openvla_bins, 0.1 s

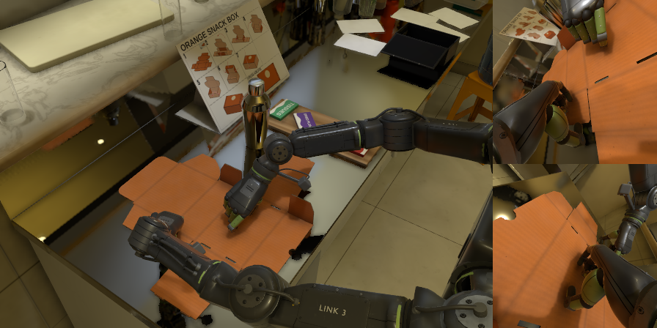R -13 149 1191, -20 62 76, -60 54 -60, 29, tips 16 16 107, 16 77 107, 6 44 74, -10 40 66, -22 39 60. L -187 201 1138, -17 65 74, -26 70 -67, 31, tips 14 -15 107, 16 -77 108, 6 -44 74, -10 -40 66, -22 -39 59. Base. Camera 911, -1 -74 -67

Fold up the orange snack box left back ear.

128 128 128 128 128 128 86 128 128 128 127 128 128 128 128 128 128 128 128 128 128 128 129 128 129 128 128 128 78 128 128 128 128 128 128 128 128 128 128 128 128 128 128 128 128 128 128
